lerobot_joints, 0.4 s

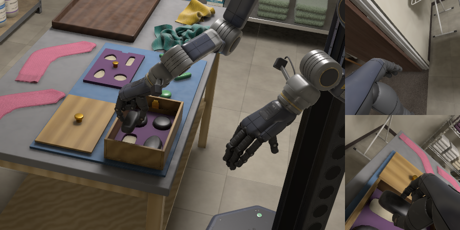R joints -3 26 -36 74 -20 -83 72, 536 -83 113, 0 0 -100, 83 -56 0, 19, tips 15 23 124, 15 71 125, 7 45 63, -10 42 56, -22 42 51. L joints 96 40 -76 123 43 -86 6, 397 334 284, 0 0 -100, -100 0 0, 96, tips 15 12 123, 21 -106 124, 4 -106 125, -13 -107 122, -28 -104 102. Torso joints 731. Base. Camera 961 1121 1025, -34 -75 -57, -93 36 8
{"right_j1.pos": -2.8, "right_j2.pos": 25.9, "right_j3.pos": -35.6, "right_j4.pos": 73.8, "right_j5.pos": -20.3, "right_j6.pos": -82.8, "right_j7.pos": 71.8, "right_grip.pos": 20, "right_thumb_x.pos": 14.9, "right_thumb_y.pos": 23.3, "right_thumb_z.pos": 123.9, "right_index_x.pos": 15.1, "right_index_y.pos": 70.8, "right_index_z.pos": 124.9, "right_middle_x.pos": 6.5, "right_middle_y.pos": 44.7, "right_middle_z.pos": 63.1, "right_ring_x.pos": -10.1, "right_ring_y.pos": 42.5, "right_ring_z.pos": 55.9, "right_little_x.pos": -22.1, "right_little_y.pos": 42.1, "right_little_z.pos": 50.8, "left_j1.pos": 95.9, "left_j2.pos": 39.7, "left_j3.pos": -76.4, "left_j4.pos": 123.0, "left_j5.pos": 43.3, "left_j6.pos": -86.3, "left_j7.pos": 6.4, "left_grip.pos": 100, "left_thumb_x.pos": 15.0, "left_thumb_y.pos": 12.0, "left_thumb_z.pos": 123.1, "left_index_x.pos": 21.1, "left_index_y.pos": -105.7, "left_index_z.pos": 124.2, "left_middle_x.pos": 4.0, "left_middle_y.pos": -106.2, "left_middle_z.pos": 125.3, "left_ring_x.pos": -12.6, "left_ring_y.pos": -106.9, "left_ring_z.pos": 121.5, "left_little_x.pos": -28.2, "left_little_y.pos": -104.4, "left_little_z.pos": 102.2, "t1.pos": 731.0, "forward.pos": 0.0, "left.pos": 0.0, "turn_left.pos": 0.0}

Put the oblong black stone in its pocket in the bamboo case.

{"right_j1.pos": -3.6, "right_j2.pos": 24.7, "right_j3.pos": -35.7, "right_j4.pos": 68.3, "right_j5.pos": -21.6, "right_j6.pos": -77.5, "right_j7.pos": 75.4, "right_grip.pos": 5, "right_thumb_x.pos": 16.1, "right_thumb_y.pos": 39.0, "right_thumb_z.pos": 120.0, "right_index_x.pos": 17.1, "right_index_y.pos": 55.2, "right_index_z.pos": 120.9, "right_middle_x.pos": 6.5, "right_middle_y.pos": 44.8, "right_middle_z.pos": 63.0, "right_ring_x.pos": -10.6, "right_ring_y.pos": 42.0, "right_ring_z.pos": 56.5, "right_little_x.pos": -21.7, "right_little_y.pos": 42.1, "right_little_z.pos": 50.7, "left_j1.pos": 96.0, "left_j2.pos": 39.7, "left_j3.pos": -76.4, "left_j4.pos": 123.0, "left_j5.pos": 43.3, "left_j6.pos": -86.3, "left_j7.pos": 6.4, "left_grip.pos": 100, "left_thumb_x.pos": 15.0, "left_thumb_y.pos": 12.0, "left_thumb_z.pos": 123.1, "left_index_x.pos": 21.1, "left_index_y.pos": -105.7, "left_index_z.pos": 124.2, "left_middle_x.pos": 4.0, "left_middle_y.pos": -106.2, "left_middle_z.pos": 125.3, "left_ring_x.pos": -12.5, "left_ring_y.pos": -106.9, "left_ring_z.pos": 121.5, "left_little_x.pos": -28.2, "left_little_y.pos": -104.4, "left_little_z.pos": 102.2, "t1.pos": 731.1, "forward.pos": 0.1, "left.pos": 0.0, "turn_left.pos": 0.0}
